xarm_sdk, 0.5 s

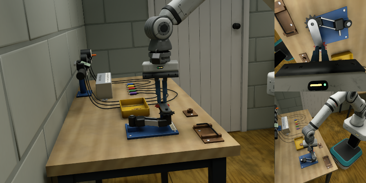R 700 0 87, 0 0 -100, 89 -46 0, 7. Camera 1099 828 352, -35 -91 -25, -93 37 -7
arm.set_servo_cartesian([700.0, 0.1, 87.2, 179.9, 0.0, 62.5])
arm.set_gripper_position(53)

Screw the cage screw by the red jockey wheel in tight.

arm.set_servo_cartesian([700.2, 0.0, 86.9, 180.1, -0.5, 16.7])
arm.set_gripper_position(170)
